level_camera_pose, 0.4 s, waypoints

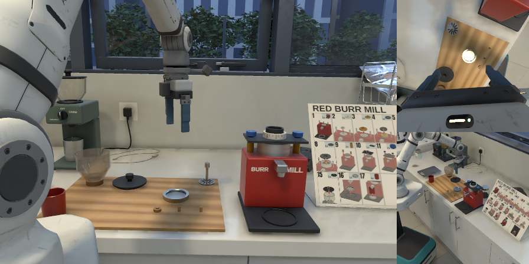R -56 146 784, 1 100 1, 41 0 -91, 110. Base. Camera 1158, 0 21 98, 100 -2 0
R486536446501600501541500409110 B500500500

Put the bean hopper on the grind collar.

R450547454500600500541500409110
